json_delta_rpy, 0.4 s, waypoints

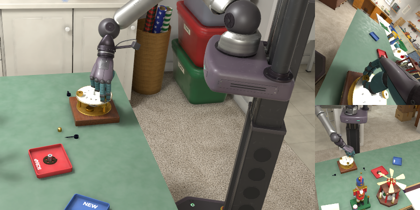R 479 20 97, -1 -2 -100, -3 100 -2, 14, tips 13 32 124, 24 59 125, 7 62 125, -10 43 56, -22 42 51. Base. Camera 260 1416 977, 2 -84 -54, -99 -9 11

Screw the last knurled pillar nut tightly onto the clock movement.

{"arm": {"position": {"x": 1.3, "y": 0.8, "z": 0.8}, "rotation": {"roll": 0.6, "pitch": -0.5, "yaw": -40.5}, "grip": 0.00, "thumb": {"thumb_x": 1.7, "thumb_y": 13.1, "thumb_z": -4.1}, "index": {"index_x": -2.0, "index_y": -6.0, "index_z": -2.0}, "middle": {"middle_x": -0.2, "middle_y": -9.0, "middle_z": -4.0}, "ring": {"ring_x": -0.1, "ring_y": 0.3, "ring_z": -0.2}, "little": {"little_x": 0.4, "little_y": 0.0, "little_z": 0.0}}, "base": {"forward": 0.1, "left": -0.1, "turn_left": 0.0}}
